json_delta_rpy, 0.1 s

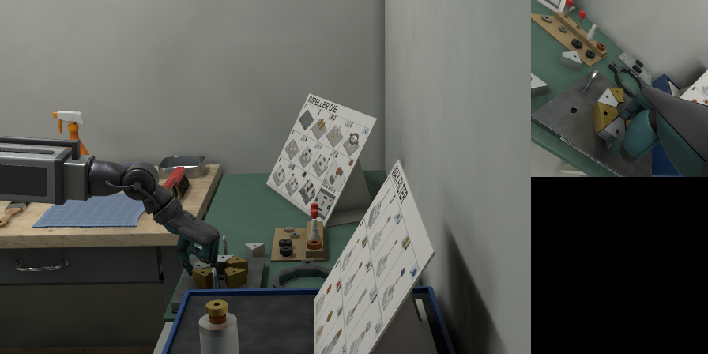R 567 -332 945, 0 0 -100, 80 -60 1, 13, tips 15 22 122, 15 67 123, 7 33 70, -8 29 64, -17 31 56. Base. Camera -108 -1662 1573, 51 81 -28, 84 -54 -4

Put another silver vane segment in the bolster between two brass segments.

{"arm": {"position": {"x": -0.6, "y": -0.3, "z": -0.6}, "grip": 0.16, "index": {"index_x": 0.0, "index_y": 1.0, "index_z": 0.1}}}
